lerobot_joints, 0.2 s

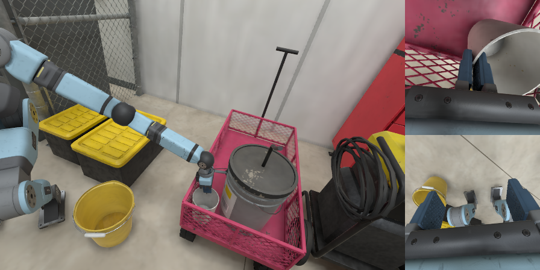R joints 82 13 -87 83 -98 90 -111, 619 8 733, 0 0 -100, 0 -100 0, 94. L joints 11 53 11 41 51 -64 10, 413 925 449, 18 13 -98, 82 -57 7, 7. Torso joints 51. Camera 866 590 1177, -69 40 -60, 41 90 13
{"right_j1.pos": 81.6, "right_j2.pos": 12.9, "right_j3.pos": -86.8, "right_j4.pos": 82.6, "right_j5.pos": -98.3, "right_j6.pos": 90.3, "right_j7.pos": -110.6, "right_grip.pos": 100, "left_j1.pos": 10.8, "left_j2.pos": 52.7, "left_j3.pos": 11.1, "left_j4.pos": 40.8, "left_j5.pos": 50.5, "left_j6.pos": -63.9, "left_j7.pos": 10.5, "left_grip.pos": 7, "t1.pos": 51.1}

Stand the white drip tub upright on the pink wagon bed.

{"right_j1.pos": 81.6, "right_j2.pos": 12.9, "right_j3.pos": -86.8, "right_j4.pos": 82.6, "right_j5.pos": -98.3, "right_j6.pos": 90.3, "right_j7.pos": -110.6, "right_grip.pos": 100, "left_j1.pos": 12.8, "left_j2.pos": 51.8, "left_j3.pos": 10.3, "left_j4.pos": 37.5, "left_j5.pos": 50.0, "left_j6.pos": -62.1, "left_j7.pos": 8.9, "left_grip.pos": 0, "t1.pos": 51.1}
